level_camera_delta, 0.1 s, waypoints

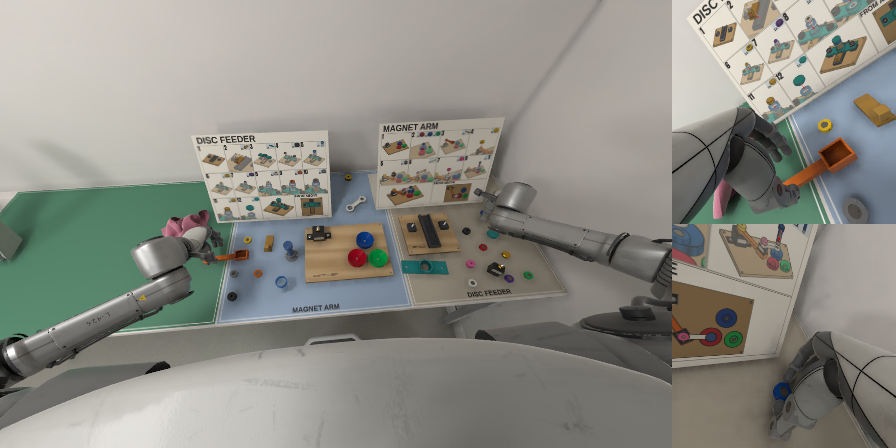R 561 691 494, 0 100 0, 65 0 76, 15, tips 16 29 122, 18 73 123, 7 47 80, -11 43 72. L -381 646 313, 0 100 0, 16 0 -99, 39, tips 14 -24 134, 25 -78 135, 6 -79 135, -11 -44 71. Base. Head -5 57. Camera 694, 0 84 54, 100 0 0

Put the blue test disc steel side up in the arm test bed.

R500502499499499500491t501506500i500495500m500500499r500500499 L501500500500500500501t500500500i500500500m500500500r500500501 B500501501 E504499
